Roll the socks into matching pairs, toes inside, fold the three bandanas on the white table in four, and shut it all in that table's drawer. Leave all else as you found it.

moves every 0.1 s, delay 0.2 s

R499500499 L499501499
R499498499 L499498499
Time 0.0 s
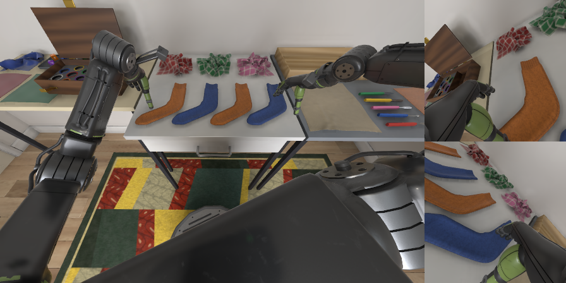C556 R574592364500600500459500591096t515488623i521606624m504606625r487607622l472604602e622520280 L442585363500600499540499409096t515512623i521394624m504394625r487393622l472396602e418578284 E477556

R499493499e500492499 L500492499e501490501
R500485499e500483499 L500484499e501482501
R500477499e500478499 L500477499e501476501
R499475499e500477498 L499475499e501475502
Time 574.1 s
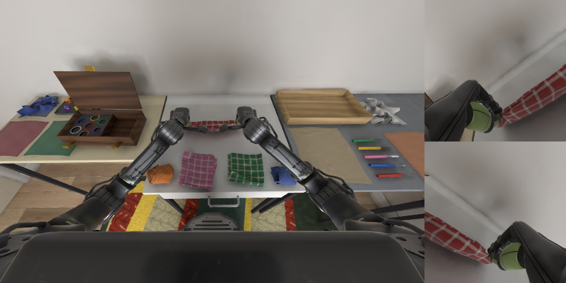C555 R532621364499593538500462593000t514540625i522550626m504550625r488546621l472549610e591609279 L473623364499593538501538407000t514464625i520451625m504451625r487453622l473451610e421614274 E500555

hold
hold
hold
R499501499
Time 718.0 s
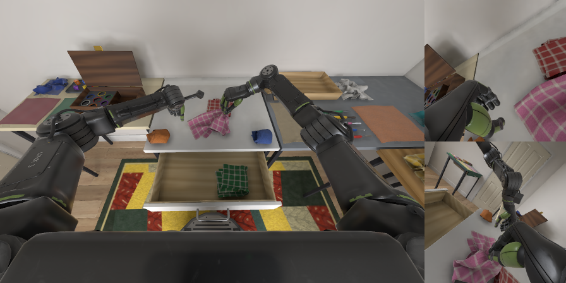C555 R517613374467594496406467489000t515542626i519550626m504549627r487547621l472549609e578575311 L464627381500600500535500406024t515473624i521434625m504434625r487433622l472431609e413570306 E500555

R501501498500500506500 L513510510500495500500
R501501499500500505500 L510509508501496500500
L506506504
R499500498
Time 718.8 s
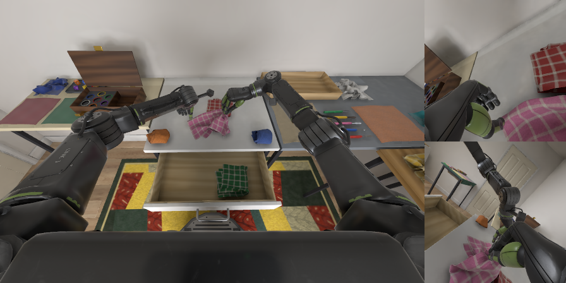C555 R517613374456590495411456490000t515542626i519550626m504549627r487547621l472549609e578578310 L471632387499600500543501410024t515473624i521434625m504434625r487433622l472431609e427573311 E500555

hold
R499501498
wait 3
L500506500
L500512501499500499500
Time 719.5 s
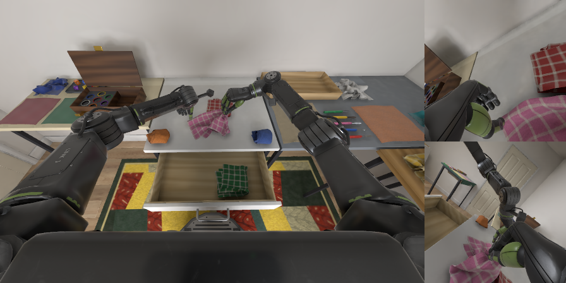C555 R517613374456590495411456490000t515542626i519550626m504549627r487547621l472549609e578578310 L471632387499600500543501410024t515473624i521434625m504434625r487433622l472431609e427573311 E500555

L500515500
L500514499e504502500
L500511498
L500506499
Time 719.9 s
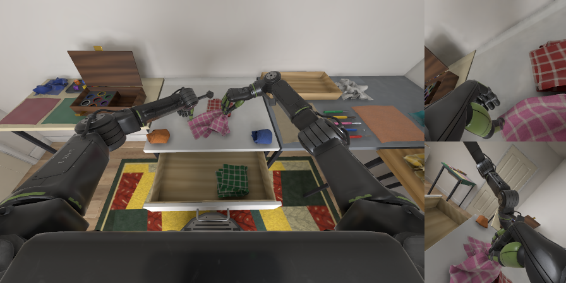C555 R517613374456590495411456490000t515542626i519550626m504549627r487547621l472549609e578578310 L471636388500600499543499410024t515473624i521434625m504434625r487433622l472431609e428575310 E500555

hold
hold
hold
hold
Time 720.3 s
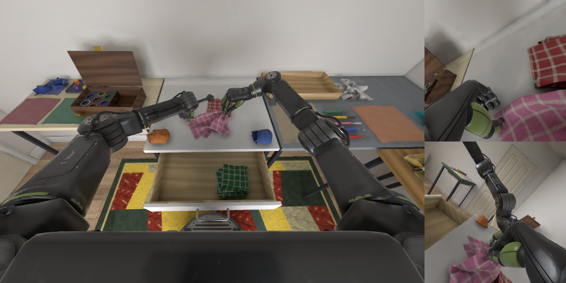C555 R517613374456590495411456490000t515542626i519550626m504549627r487547621l472549609e578578310 L471639387500600499543499410024t515473624i521434625m504434625r487433622l472431609e429575310 E500555

hold
L499500499
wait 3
L499501499
L499502499
L500503499
L500504499
hold
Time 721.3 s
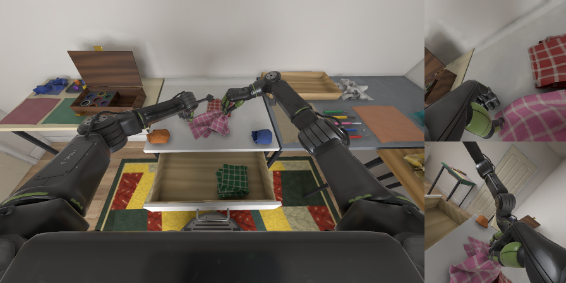C555 R517613374456590495411456490000t515542626i519550626m504549627r487547621l472549609e578578310 L471640388500600500543499410024t515473624i521434625m504434625r487433622l472431609e429576310 E500555

L500502499
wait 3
L500502499
L500503499499500499500
hold
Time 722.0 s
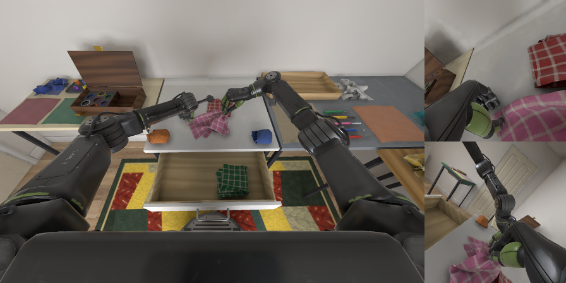C555 R517613374456590495411456490000t515542626i519550626m504549627r487547621l472549609e578578310 L471640388500600499543499410024t515473624i521434625m504434625r487433622l472431609e429576310 E500555

hold
L500504499
hold
Lt501500501
hold
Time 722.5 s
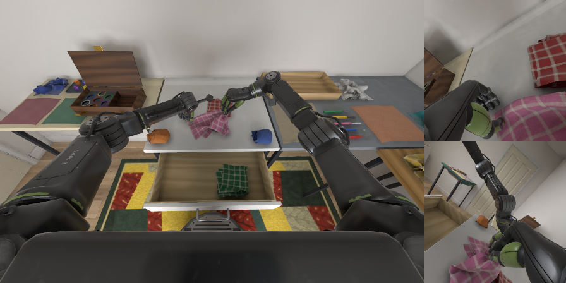C555 R517613374456590495411456490000t515542626i519550626m504549627r487547621l472549609e577578310 L471641388501600499543498410024t514473624i521434625m504434625r487433622l472431609e429576310 E500555

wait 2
Lt501494500i500504500m500505500r500505500l500505500
hold
L499504499t501493500i500504500m500505500r500506500l500505500
L499503499t501494499i500504500m500505500r500506500l500505500
Lt500494499i500504500m500505500r500506500l500505500
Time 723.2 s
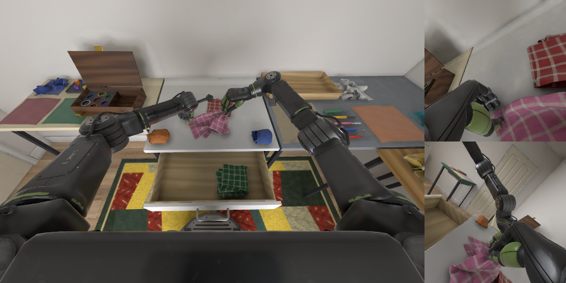C555 R517613374456590495411456490000t515542626i519550626m504549627r487547621l472549609e577578311 L471640388501600498543498410017t514470625i521437625m504437625r487437622l472435609e429576311 E500555

Lt500494500i500504500m500505500r500506500l500505500
Lt500496500i500505500m500505500r500506500l500505500
Lt500495500i500505500m500505500r500506500l500505500
L499504499t500493500i500505500m500506500r500506500l501505500
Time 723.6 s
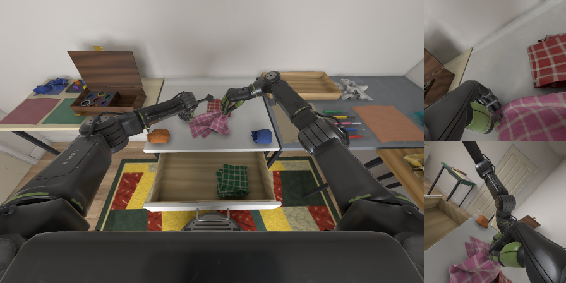C555 R517613374456590495411456490000t515542626i519550626m504549627r487547621l472549609e577578310 L471640388501600498543498410007t515464624i521441625m504443625r487444622l472441609e429576310 E500555

Li500506500m500506500r500506500l501506500
Lt501497499i500507499m500507499l500506500
Li500508498l500504500
Lt501491497i499505498m501504498
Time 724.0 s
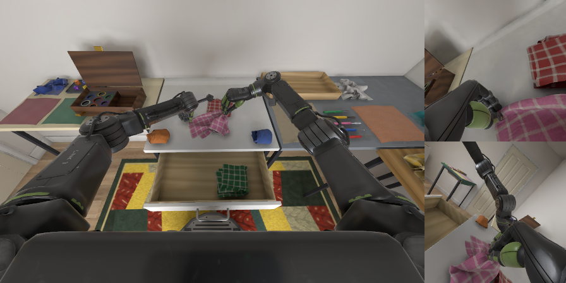C555 R517613374456590495411456490000t515542626i519550626m504549627r487547621l472549609e577578310 L471640388501600499543498410001t514462626i521444626m503447627r487451622l472447609e429576311 E500555

L499504498t502483495i499507497m501504497
Lt502477492i499510496m501505497
Lt503476492i499511496
hold
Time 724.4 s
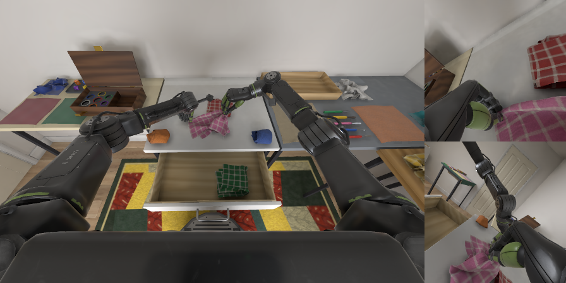C555 R517613374456590495411456490000t515542626i519550626m504549627r487547621l472549609e577578310 L471640388501600499543498410000t514463626i521447626m504450626r487453622l472451609e429576310 E500555

hold
Lt502479492
hold
L499504498
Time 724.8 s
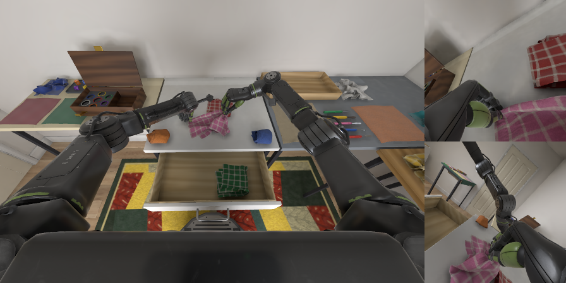C555 R517613374456590495411456490000t515542626i519550626m504549627r487547621l472549609e577578310 L471640388501600499543498410000t515460625i522447626m504450626r487453622l472451609e429576310 E500555

hold
hold
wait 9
R500499499 L498497497500501500500
R500498499 L498489496501502499500
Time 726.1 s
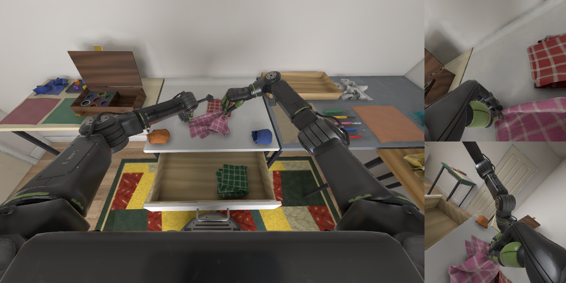C555 R517613374456590495411456490000t515542626i519550626m504549627r487547621l472549609e577578310 L471640388501600499543498410000t515460625i522447626m504449626r487453622l472451609e429576310 E500555

R500496499 L498483497502502498500
R501495498500500499500 L498482496502502498500
R502495498 L498481495501503498500
R502495498 L498480494501504498500
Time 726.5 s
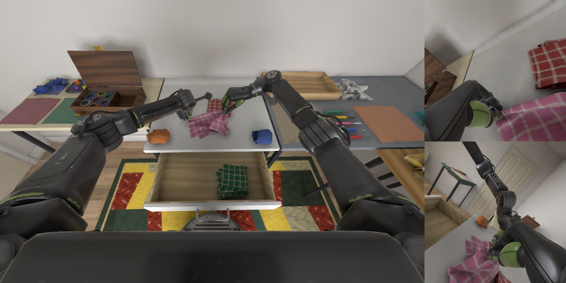C555 R517612374457590495411456490000t515542626i519550626m504549627r487547621l472549609e578578310 L471635387503600500541499409000t515459625i522447626m504450626r487453622l472451609e426575310 E500555

R502493499500500499500 L497479493502504498500
R502492499501499499500 L497477492502505497500
R503491498501498498500 L497475490502506497500e480487495
R504489497500498498500e501488504 L496475488503507497500e478487494
